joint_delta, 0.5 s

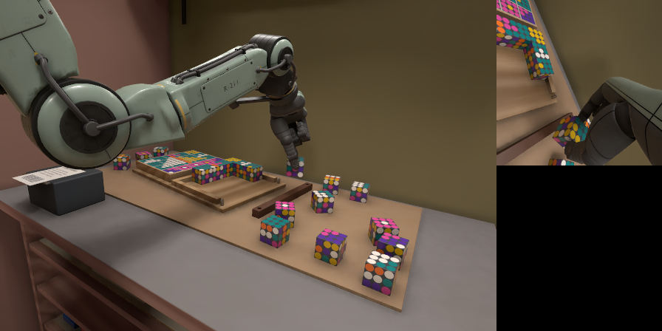R joints 32 19 94 8 -73 -43, 627 -318 114, 3 -35 -94, 100 8 0, 21, tips 20 29 149, 20 83 150, 8 54 76, -14 52 67. Torso joints 714. Base. Camera -70 -377 296, 93 23 -28, 25 -97 4

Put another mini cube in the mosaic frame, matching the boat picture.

R485509487632452313485t501512497i502489497m500500500r500500500 B500500500
